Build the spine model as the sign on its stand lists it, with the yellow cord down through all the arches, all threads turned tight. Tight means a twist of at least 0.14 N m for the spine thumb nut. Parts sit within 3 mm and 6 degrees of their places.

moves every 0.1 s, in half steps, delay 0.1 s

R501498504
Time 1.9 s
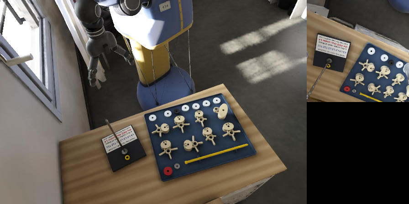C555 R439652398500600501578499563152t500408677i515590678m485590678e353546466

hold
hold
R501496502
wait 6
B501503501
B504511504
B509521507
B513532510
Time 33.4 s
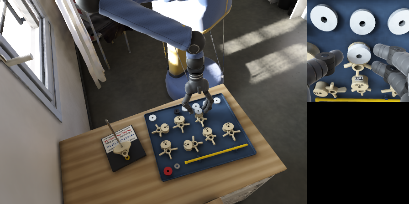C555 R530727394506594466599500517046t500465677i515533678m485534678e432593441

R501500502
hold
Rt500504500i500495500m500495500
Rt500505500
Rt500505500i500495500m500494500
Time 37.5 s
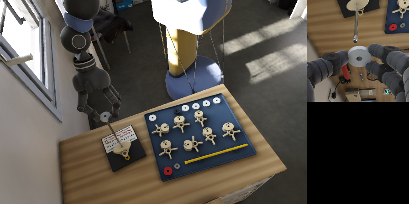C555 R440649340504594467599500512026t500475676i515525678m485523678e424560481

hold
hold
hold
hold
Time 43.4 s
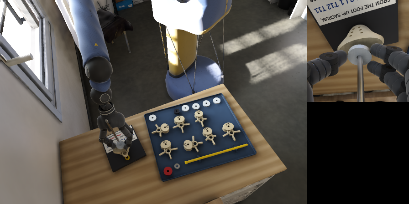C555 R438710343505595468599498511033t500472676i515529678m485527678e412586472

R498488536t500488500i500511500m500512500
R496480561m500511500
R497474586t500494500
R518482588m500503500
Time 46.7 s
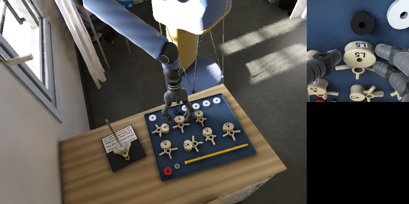C555 R505730384506594467598500519049t500463676i515535678m485535678e417594458

Rt500504500i500494500m500495500
Rt500504500i500494500m500495500
Rt500499500i500499500m500495500
Rt500505499i500496499m500496499
R501498502t500512497i500491497m500493498
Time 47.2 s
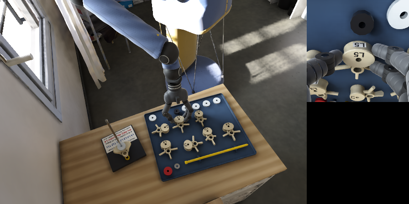C555 R505730384506594467598500518042t500465676i515531678m485530678e417594458

Rt500517495i500488496m500490496
Rm500489497
Rt500516496i500488497m500488497
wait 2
R501474502
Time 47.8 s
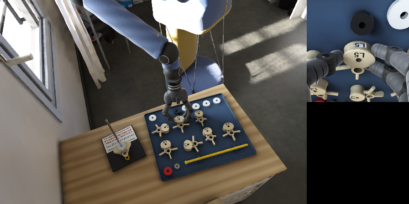C555 R505730384506594467598500519040t500467676i515530678m485530678e417594458

R498446501
R490412494500498500500e485474542
R477388484500496500500
R462382467500494500500
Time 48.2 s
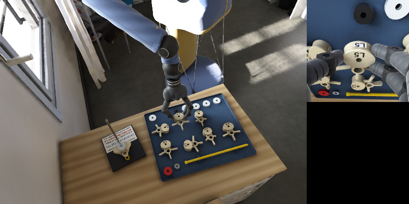C555 R504716383507594467598500520040t500467676i515530678m485530678e414588467

R449386452500492500500
R441390446500490500500
R439390446500490500500
R439390446500490500500
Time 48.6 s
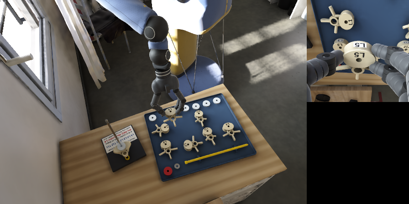C555 R492691372509594467597500526040t500467676i515530678m485530678e413579478

R441390446498490501500
R443390445498492501500
R439392446500492500500
R433398446500490500500
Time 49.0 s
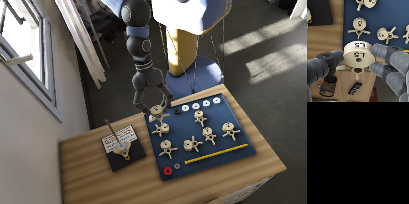C555 R479668359512594468594499533040t500467676i515530678m485530678e415571482

R423406447498490501500
R409420448498490501500
R397438450498490501500
R397462458499490502500
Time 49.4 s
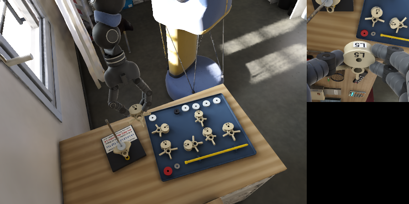C555 R460649347515594469591499541040t500467676i515530678m485530678e420564482

R405478466499492502500
R430488478
R453496488498498501500
R478498496
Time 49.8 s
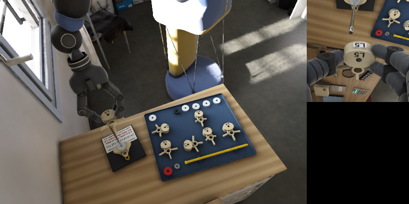C555 R442645340516594470589499546040t500467676i515530678m485530678e422563480

R494496502
R501496504499500502500
hold
R501500504
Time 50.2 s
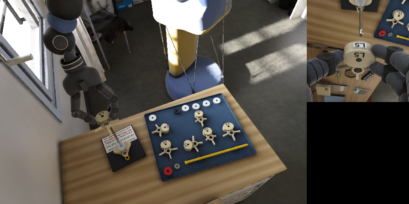C555 R440645340516594470589500546040t500467676i515530678m485530678e422563480

R497508513501502502500
R494516522
R493518521
R497518513
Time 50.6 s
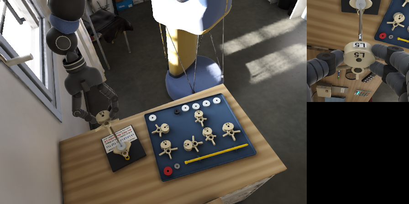C555 R439648343515594470589501546040t500467676i515530678m485530678e420564483

R500518506
R501512502
R502504499
R502498501
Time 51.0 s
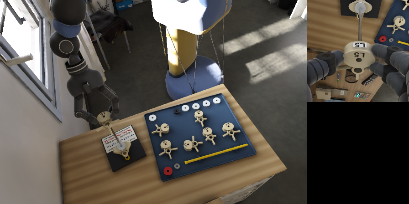C555 R438652343515594470589501546040t500467676i515530678m485530678e419566483

hold
hold
R499506504496500499500
R499516504493500498500
R499518504495500497500
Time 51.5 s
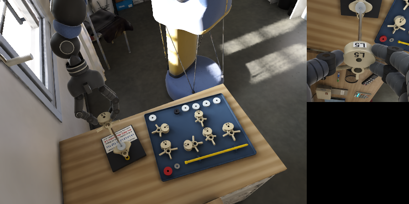C555 R438653344515593468589501546040t500467676i515530678m485530678e416568485

R499514502
R501508504
hold
hold
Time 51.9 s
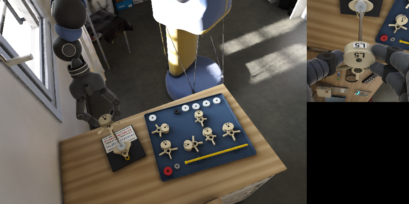C555 R438656344516593466589501546040t500468676i515530678m485530678e415570485

hold
R502514501502500501500
R502536501505500503500
R502560499505500503500
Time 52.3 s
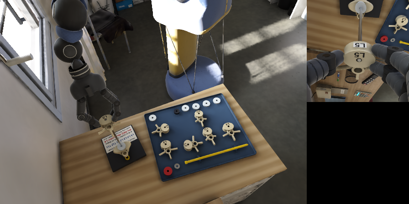C555 R438659344516593468589501546040t500468676i515530678m485530678e415571483

R500574500
R501582502
R501582502
R501582502
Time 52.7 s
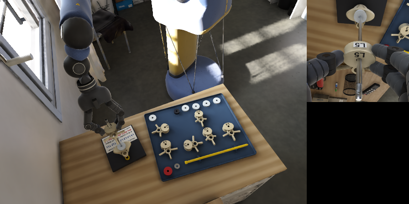C555 R438677344515594470589501546040t500468676i515530678m485530678e412579480

R501582502
R500584500
R501580502
R501572502
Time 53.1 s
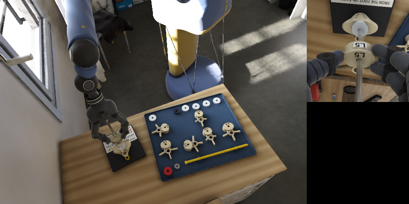C555 R438696343515594470589501546040t500468676i515530678m485530678e410586477

R501558502
R501540502
R502522501
R501508502
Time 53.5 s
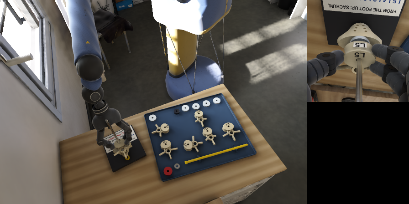C555 R438708344515594469589501546040t500468676i515530678m485530678e409590475

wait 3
Rt500508498i500494499m500494499
Rt500499500i500499500m500499500
Rt500498500i500501500m500501500
Rt500497500i500503500m500503500
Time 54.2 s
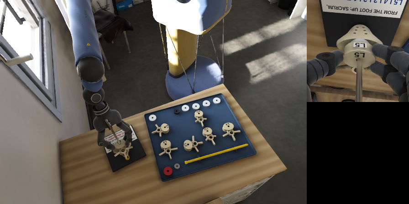C555 R438709344515594469589501546043t500466676i515531678m485532678e409590475

Rt500497500i500504500m500504500
Rt500497500
R502498501t500499500i500503500m500503500
Rt500499500
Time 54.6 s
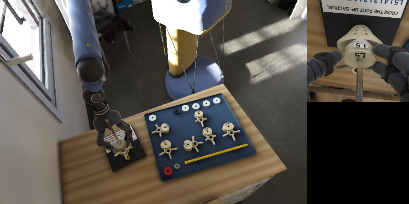C555 R438709344515594469589501546050t500463676i515535678m485535678e409590475

R500488506
R497470513
R488464530
R472472557
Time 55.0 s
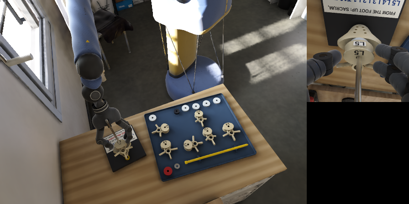C555 R437704347515594469589501546051t500462676i515536678m485536678e408588479

R471480568502500499500
R484484563502502501500e487490543
R519490545505502503500
R561494525509502502500
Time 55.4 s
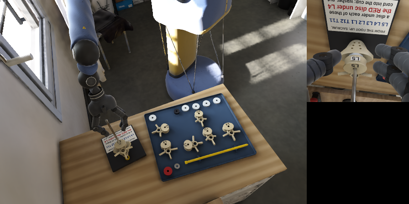C555 R435701359514594470589501545051t500462676i515536678m485536678e406583490

R598498508512502505500
R620500498512504507500
R627504488514504506500
R624510470516504506500
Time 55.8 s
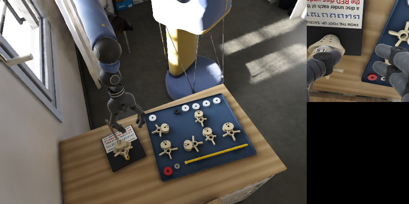C555 R458702360509597478591501542051t500462676i515536678m485536678e412583476

R610520447516504506500t500508500i500491500m500491500e552552367
R588528428516506506500t500512500i500487500m500487500e559570361
R569530419514504505500t500512500i500487500m500487500e562578371
R550528420509504504500t500502499i500498499m500498499e556584389
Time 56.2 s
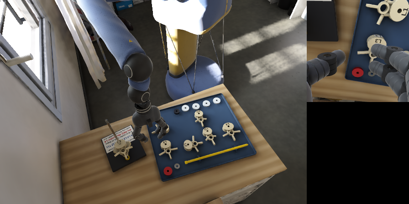C555 R478708345504599490592500539030t500473676i515526678m485526678e424595448

R537526425507504504500t500506498i500495498m500495498
R527520441505502505500t500501500i500499500m500499500
R517514464503500503500t500506499i500494499m500494499
R507504481501500502500t500510497i500491498m500491498
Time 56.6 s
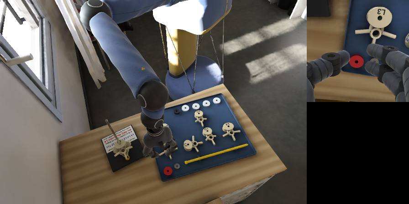C555 R485714331502600496593500538023t500476676i515522678m485522678e433611432

R505498488t500513495i500489496m500489496
R507500490501502502500t500497502i500502501m500502501
R505502488t500493504e518534476
R505504488e519522478
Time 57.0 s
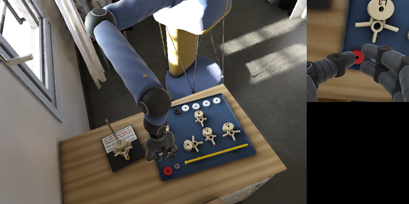C555 R486715328501600497593500537016t500480675i515519677m485519677e436617428

R505502488500500500500e519514480
R507500490502500499500e521514480
R507502490e523510479
R505502488501500502500e522508481
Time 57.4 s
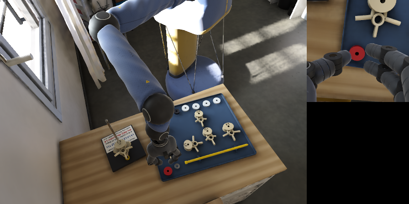C555 R487716325501600498593500537020t500478677i515521678m485521678e440617424

R506502490e522504481
R507502490500502500500e526494480
R507502490502502499500
R507502488
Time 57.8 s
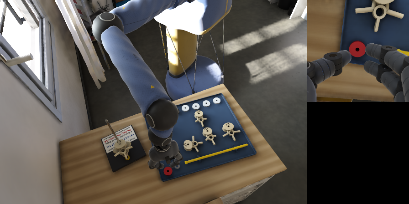C555 R488717322500600500593500536021t500478677i515521678m485521678e445615421

R507502488500500500500e533472483
R505500495e525478487
Re514494492
hold
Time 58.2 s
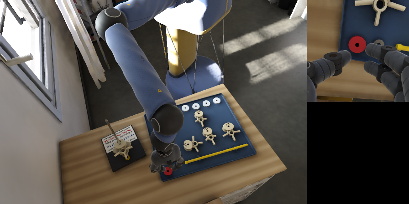C555 R489718320500600500593500536021t500478677i515521678m485521678e449611419

R499496504
R499498504500500500500
R499508504e512494492
R497522505e515486494
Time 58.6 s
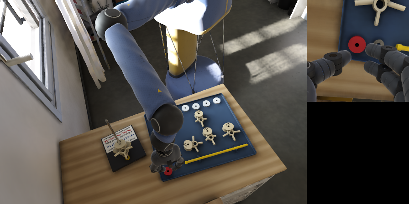C555 R489719320500600500593500536021t500478677i515521678m485521678e449611419

R497536505e517486493
R497544505e516494491
R497538505e514502490
R499526504e508512492
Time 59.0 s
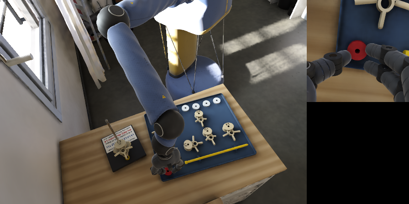C555 R489729320500600501593500536021t500478677i515521678m485521678e452608418

R501510504
R499500504
hold
Rt500503500i500498500m500498500
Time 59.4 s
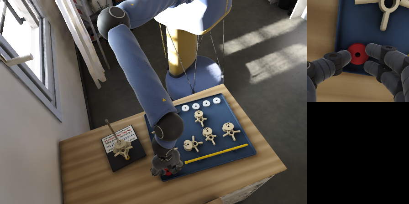C555 R489730320500600500593500536020t500478677i515521678m485521678e451609418

Rt500505500i500496500m500496500
Rt500505500
Rt500505500i500500501m500496501
Rt500506499i500501500m500501500
Rt500506500
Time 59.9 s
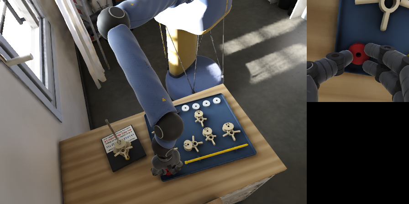C555 R489730320500600500593500536015t500482677i515519678m485519679e451609418

Rt500506500
Rt500500499i500499500m500499500
R501500504t500504498i500495499m500495499
Rt500509495i500491497m500491497
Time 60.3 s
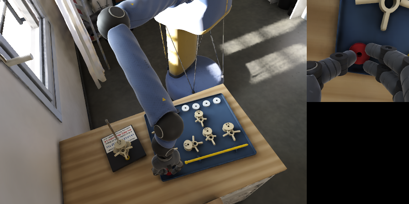C555 R489730320500600500593500536012t500486677i515520678m485520678e452609418

Rt500513494i500488496m500489496
hold
hold
R499476504
R502450506e513466501
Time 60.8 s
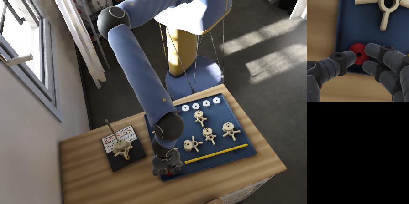C555 R489729320500600500593500536011t500486676i515520678m485519678e451608418

R508430514e513444509
R516426529e506444515
R534452557500504500500e502436522
R553482585500508500500e497436528
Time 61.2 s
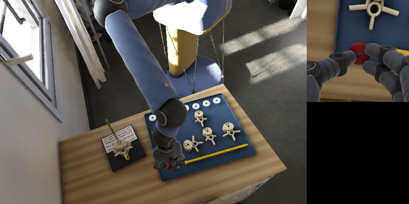C555 R493716326500600500594500534011t500486676i515520678m485519678e451594423

R565498607500510500500e483464528
R571502613502510499500e472494525
R575504614502510499500e474504518
R575504614502508499500e478508512
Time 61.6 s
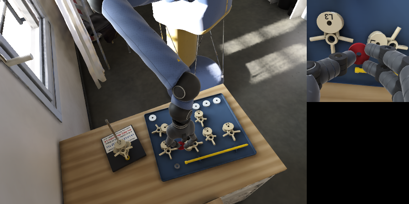C555 R509717350499600499596501527011t500486676i515520678m485519678e446588430

R576502616501508498500e482510509
R575504614501510498500e488514503
R568504604502510499500
R561504591502508499500
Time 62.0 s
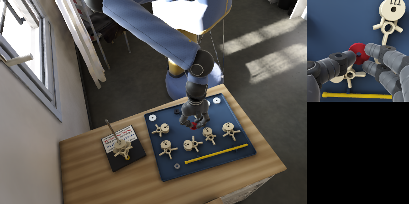C555 R525718374499600499598501520011t500486676i515520678m485519678e443588432

R545500566
R529500544504502499500
R515498523504502499500
hold
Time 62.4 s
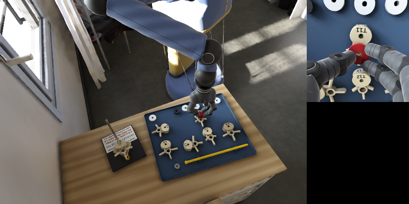C555 R532719384499600500598501518011t500486676i515520678m485519678e443590431

hold
hold
R498500515
R496502530
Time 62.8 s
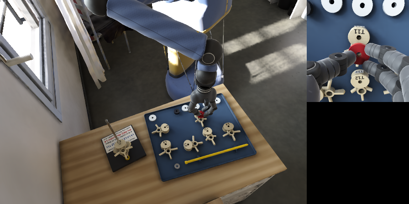C555 R532719385500600501598500518011t500486676i515520678m485519678e443590431

R493506541
R491508544
R494514531
R497516513
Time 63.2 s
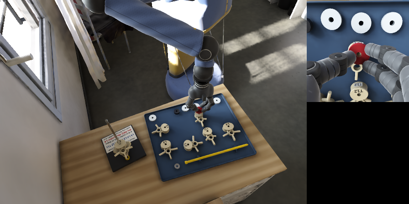C555 R530721393500600500598500518011t500486676i515520678m485519678e440589434

R500510506
hold
R501496504
hold
hold
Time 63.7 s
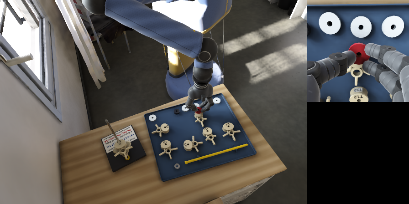C555 R530723393500600501598500518011t500486676i515520678m485519678e440590433

hold
Rt500511495i500490496m500490496
Rt500504498i500494498m500495498
Rt500495499i500499499m500500499
Rt500493500i500501500m500502500
Rt500493500
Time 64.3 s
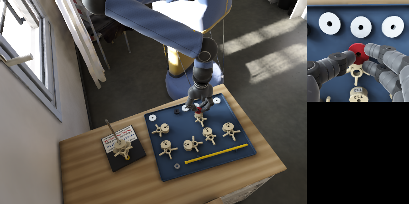C555 R530723393500600501598500518012t500483676i515518678m485518677e440590433

Rt500496501
R501494502498500499500t500491500i500508500m500509500
R499486502493500498500t500487500i500513500m500514500
R497486505485500498500i500512500
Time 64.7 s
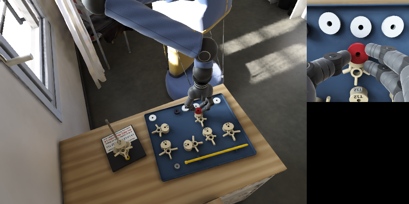C555 R530723393500600499598500518027t500474676i515524678m485524678e440589435

R497494505476500496500
R498502507469500494500
R498506509465500493500
R498504509469500494500
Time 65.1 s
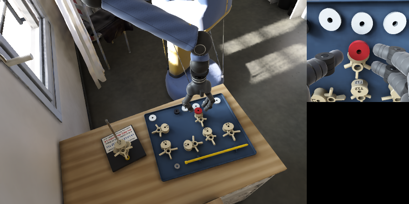C555 R530722394503598480598500518046t500465676i515533678m485534678e436585441

R498500507478500496500
R499500504487500497500
hold
hold
